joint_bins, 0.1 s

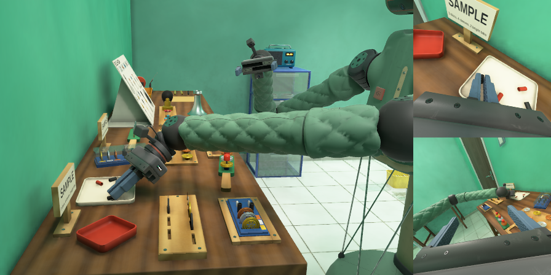R joints 37 47 -21 139 -98 44 11, 595 -93 260, 38 92 -7, 90 -39 -19, 110. L joints 88 42 -98 86 -147 68 86, 1037 324 20, 74 34 -58, 42 -91 1, 8. Torso joints 478. Base. Camera 962 1151 383, -16 -95 -27, -99 16 2

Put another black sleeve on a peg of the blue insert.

128 128 128 128 128 128 128 255 129 128 129 128 129 129 127 0 128 128 128 128
